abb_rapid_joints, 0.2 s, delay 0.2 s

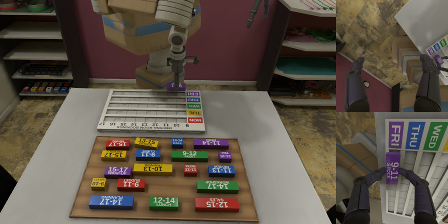R joints 99 4 -116 133 -57 -10 -97, 184 -91 66, -11 11 -99, 64 -75 -15, 24, tips 0 -19 145, 0 21 146. L joints 139 33 -114 117 -75 36 -99, 338 242 291, 0 0 -100, 0 -100 0, 126, tips 0 75 146, 0 -74 147. Torso joints 464. Base. Camera 772 -804 661, -52 58 -63, 75 67 0
T_ROB_R: MoveAbsJ [99.2,3.7,-116.2,133.1,-56.8,-10.4,-97.0], vmax, fine, tool0;
T_ROB_R: g_MoveTo 24.0;
T_ROB_R: Set_thumb [0.0,-19.4,145.3];
T_ROB_R: Set_index [0.0,21.2,145.8];
T_ROB_L: MoveAbsJ [138.8,32.6,-113.9,117.1,-75.3,35.9,-99.1], vmax, fine, tool0;
T_ROB_L: g_MoveTo 126.1;
T_ROB_L: Set_thumb [0.0,74.6,146.0];
T_ROB_L: Set_index [0.0,-74.1,146.5];
Set_torso [464.1];
Set_base [0.0,0.0,0.0];

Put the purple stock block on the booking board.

T_ROB_R: MoveAbsJ [99.1,4.0,-116.4,133.1,-56.8,-10.5,-97.5], vmax, fine, tool0;
T_ROB_R: g_MoveTo 9.4;
T_ROB_R: Set_thumb [0.0,-3.1,138.6];
T_ROB_R: Set_index [0.0,-3.0,135.7];
Set_base [0.1,0.1,0.0];
